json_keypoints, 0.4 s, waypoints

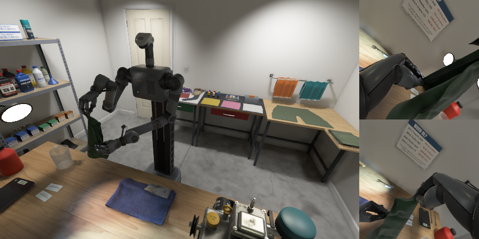R 544 -117 483, 33 3 -94, 94 5 33, 0, tips 17 51 119, 24 56 124, 6 57 126, -13 50 121. L 578 -78 278, 40 -91 -9, -92 -40 0, 0, tips 15 -41 124, 24 -50 125, 6 -52 125, -13 -48 121. Base. Camera 1104 692 924, -80 -34 -49, -40 92 2
{"right": {"points": [503.7, -120.2, 596.0, 534.2, -117.7, 479.5, 553.0, -116.6, 486.2], "thumb": [16.8, 51.0, 119.0], "index": [24.3, 55.8, 124.4], "middle": [5.6, 57.1, 125.5], "ring": [-12.9, 50.3, 121.4]}, "left": {"points": [530.0, 31.9, 288.7, 568.7, -81.6, 277.6, 587.0, -73.6, 277.7], "thumb": [15.0, -41.0, 124.2], "index": [23.7, -49.7, 124.7], "middle": [5.6, -52.0, 125.5], "ring": [-12.6, -47.8, 121.2]}, "base": [0.0, 0.0, 0.000]}

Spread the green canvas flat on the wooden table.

{"right": {"points": [518.5, -152.3, 569.6, 541.9, -126.3, 454.4, 561.0, -125.4, 460.2], "thumb": [21.7, 72.9, 106.0], "index": [22.3, 35.8, 114.6], "middle": [5.6, 44.8, 119.2]}, "left": {"points": [538.9, 69.7, 340.5, 567.9, -43.0, 309.3, 587.2, -36.2, 309.4], "thumb": [22.1, -80.0, 103.2], "index": [21.9, -27.0, 113.4], "middle": [5.6, -39.7, 118.9], "ring": [-13.2, -47.7, 121.2]}}
